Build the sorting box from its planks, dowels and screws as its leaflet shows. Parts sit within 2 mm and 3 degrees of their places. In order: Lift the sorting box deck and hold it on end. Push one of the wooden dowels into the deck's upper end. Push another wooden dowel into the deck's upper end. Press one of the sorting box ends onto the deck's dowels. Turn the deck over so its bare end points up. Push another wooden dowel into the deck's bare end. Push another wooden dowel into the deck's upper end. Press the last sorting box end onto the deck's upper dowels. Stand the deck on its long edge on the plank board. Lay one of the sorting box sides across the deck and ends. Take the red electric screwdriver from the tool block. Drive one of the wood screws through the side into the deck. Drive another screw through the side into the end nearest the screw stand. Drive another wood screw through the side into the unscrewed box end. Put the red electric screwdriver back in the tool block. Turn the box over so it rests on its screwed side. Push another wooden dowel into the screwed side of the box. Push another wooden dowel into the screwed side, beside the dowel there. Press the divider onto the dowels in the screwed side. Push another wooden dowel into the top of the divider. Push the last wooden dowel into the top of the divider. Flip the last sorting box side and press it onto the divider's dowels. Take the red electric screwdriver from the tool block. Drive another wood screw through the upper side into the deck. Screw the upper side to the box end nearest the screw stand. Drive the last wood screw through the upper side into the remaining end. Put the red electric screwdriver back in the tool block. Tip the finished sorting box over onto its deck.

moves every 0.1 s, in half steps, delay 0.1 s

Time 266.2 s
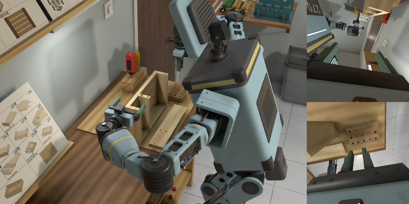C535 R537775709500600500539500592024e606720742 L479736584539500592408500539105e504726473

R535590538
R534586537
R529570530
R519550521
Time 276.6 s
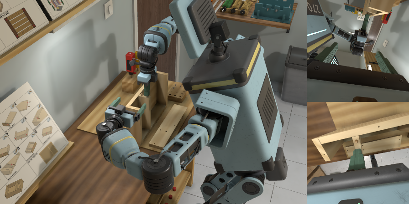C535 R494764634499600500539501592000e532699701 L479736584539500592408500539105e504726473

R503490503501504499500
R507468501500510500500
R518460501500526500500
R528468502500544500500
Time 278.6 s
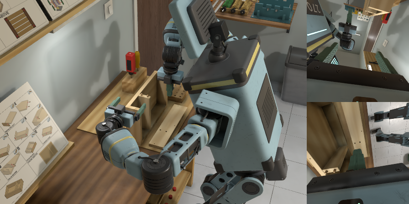C535 R521768637500600500592500461006e544682704 L479736584539500592408500539105e504727473

R496606504500500500540e454550485
R494600503500500500540e457554487
R496582504500500500540e467546489
R497560503499500501530
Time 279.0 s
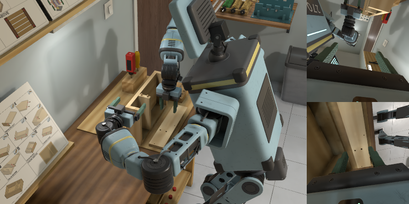C535 R520791638501600500592499461064e534692700 L479736584539500592408500539105e504726473

R497530500
hold
R500500500
hold
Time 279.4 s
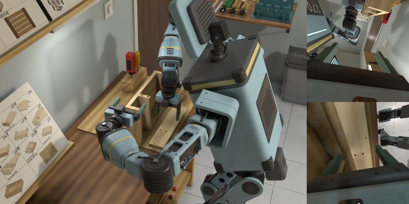C535 R519799638500600500592500461094e531697699 L479736584539500592408500539105e504726473

R501502501
R503512506
R505528510
R508544515503498500500
R511556518
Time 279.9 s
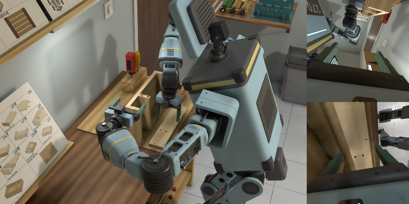C535 R520802639500600500592500461094e531699700 L479736584539500592408500539105e504726473

R509556514e491548513
R506550508e495558520
R503536506
R500524503
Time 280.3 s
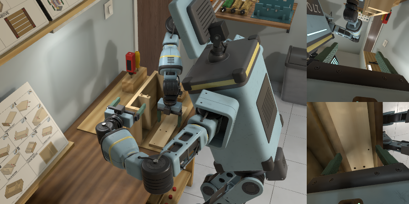C535 R522814642500600501593500462094e529710702 L479736584539500592408500539105e504726473

R500514500
hold
hold
R500498500500500500460
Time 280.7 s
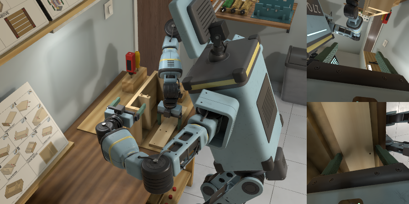C535 R522817643500600501593500462094e528713702 L479736584539500592408500539105e504726473

R500498500500500500460
R500500500500500500460
R499500499500500500460
R499498499500500500490
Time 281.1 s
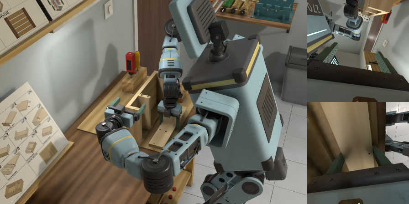C535 R522817643500600501593500462075e528713702 L479736584539500592408500539105e504726473

R500486500500500500490
R500468500500500500490
R500444500
R501424501 L501500501
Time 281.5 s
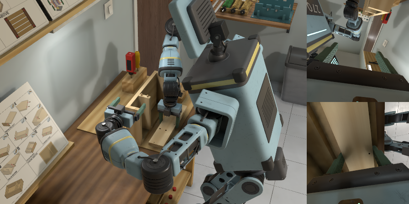C535 R522814642500600501593500462075e529711703 L479736584539500592408500539105e504726473

R504408504e535430516 L506500511e499500499
R505398507e543428518 L514498526
R505392510e552432524 L526496554
R505392510e556436525 L536492579
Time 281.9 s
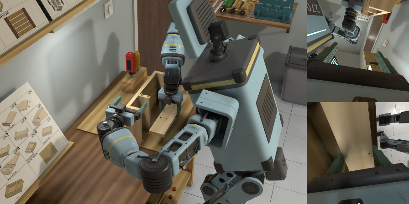C535 R522795643500600501593500462075e536697706 L480736586539500592408500539105e503726473

R503390511e560440523 L542492593
R503390511e560448523 L542494590
R499394513e559456522 L535494574
R491396519e553470522 L526494554
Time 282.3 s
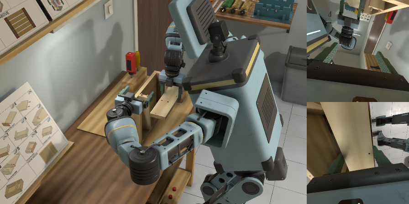C535 R523772646500600501593500462075e549685711 L489734605539500592408500539105e492725482

R484402526e542496531 L512498528
R473406532e534504528
R463410540e528502520
R458416543e516508518
